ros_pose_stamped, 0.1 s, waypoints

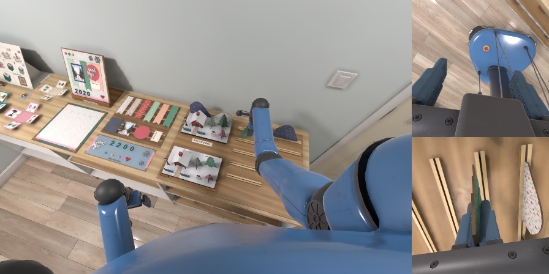R 580 -383 120, 0 0 -100, 89 -45 0, 7. L 299 231 189, 0 0 -100, 0 -100 0, 94. Base. Camera 99 -16 932, 53 -12 -84, -22 -98 0
right_pose: {position: {x: 0.5801, y: -0.3827, z: 0.1198}, orientation: {x: 0.851, y: 0.525, z: 0.000, w: 0.002}}
right_gripper: {position: 0.0065}
left_pose: {position: {x: 0.2994, y: 0.2312, z: 0.1891}, orientation: {x: 1.000, y: 0.000, z: -0.001, w: 0.002}}
left_gripper: {position: 0.0940}
base: {forward: 0.0000, left: 0.0000, turn_left: 0.000}

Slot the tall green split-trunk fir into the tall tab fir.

right_pose: {position: {x: 0.5677, y: -0.3338, z: 0.1479}, orientation: {x: 0.770, y: 0.638, z: -0.002, w: 0.006}}
right_gripper: {position: 0.0000}
left_pose: {position: {x: 0.2992, y: 0.2316, z: 0.1891}, orientation: {x: 1.000, y: 0.000, z: 0.000, w: 0.000}}
base: {forward: -0.0005, left: 0.0001, turn_left: 0.000}
